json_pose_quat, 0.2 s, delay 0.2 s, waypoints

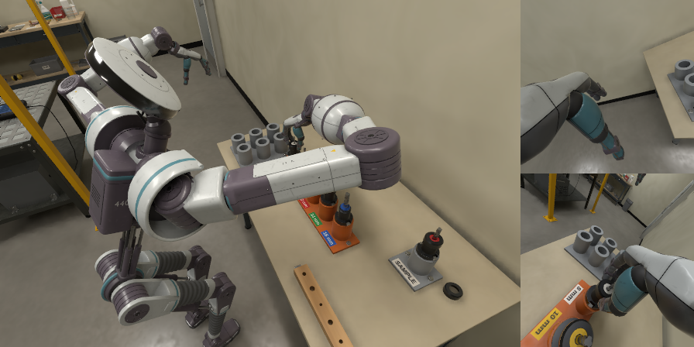R 672 -45 163, 0 -1 -100, 13 99 -1, 40, tips 20 26 153, 34 87 155, 8 87 154. L 603 586 330, 0 0 -100, -100 0 0, 119, tips 22 14 152, 30 -130 154, 6 -130 154. Camera -47 -740 916, 44 59 -68, 74 -66 -10
{"right": {"position": [0.672, -0.045, 0.163], "rotation": [0.002, -0.065, -0.998, 0.003], "gripper": 0.040, "thumb": [0.020, 0.026, 0.153], "index": [0.034, 0.087, 0.155], "middle": [0.008, 0.087, 0.154]}, "left": {"position": [0.603, 0.586, 0.330], "rotation": [0.000, 0.707, -0.707, 0.000], "gripper": 0.119, "thumb": [0.022, 0.014, 0.152], "index": [0.030, -0.130, 0.154], "middle": [0.006, -0.130, 0.154]}}

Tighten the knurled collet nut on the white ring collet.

{"right": {"position": [0.671, -0.044, 0.163], "rotation": [-0.002, -0.267, -0.964, -0.001], "gripper": 0.026, "thumb": [0.024, 0.058, 0.144], "index": [0.032, 0.070, 0.151], "middle": [0.009, 0.072, 0.150]}, "left": {"position": [0.603, 0.587, 0.330]}}
